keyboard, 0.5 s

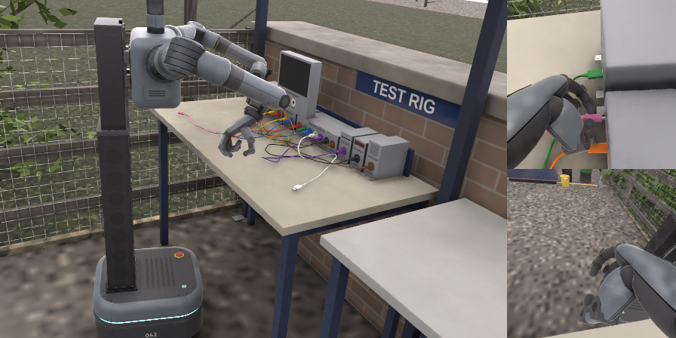R -9 577 1364, 15 88 -45, -99 15 -4, 18, tips 17 23 108, 26 71 109, 6 44 75, -13 40 67. L 92 693 2273, 53 85 2, 69 -42 -58, 0, tips 15 -35 107, 25 -54 109, 6 -45 64, -14 -43 56. Base. Camera 1568, 3 41 91, 100 -7 0

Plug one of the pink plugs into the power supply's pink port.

L> d2 l1
